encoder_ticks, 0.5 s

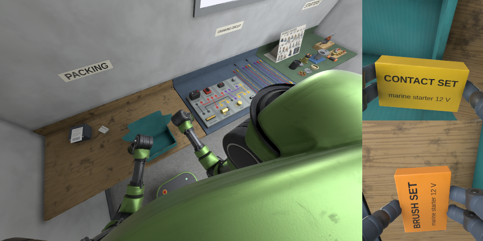R joints -6 -10 115 -41 -94 -89, 444 -257 131, 21 1 -98, -4 100 0, 47, tips 0 -30 145, 12 35 146, -12 33 146. L joints -34 -7 110 -41 -106 -56, 445 88 126, 39 -7 -92, -4 99 -10, 84, tips 0 49 145, 12 -53 147, -12 -52 147. Torso joints 781. Base. Camera 91 -32 919, 44 -24 -87, -48 -88 0
1979,1936,3356,1582,975,1033,47,0,-30,145,12,35,146,-12,33,146,1667,1973,3300,1579,844,1415,84,0,49,145,12,-53,147,-12,-52,147,781,0,0,2048

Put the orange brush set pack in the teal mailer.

1980,1936,3356,1583,974,1032,33,0,-21,143,12,29,146,-12,21,144,1634,2165,2955,1639,828,1443,69,0,37,145,12,-43,147,-12,-41,147,781,0,0,2048
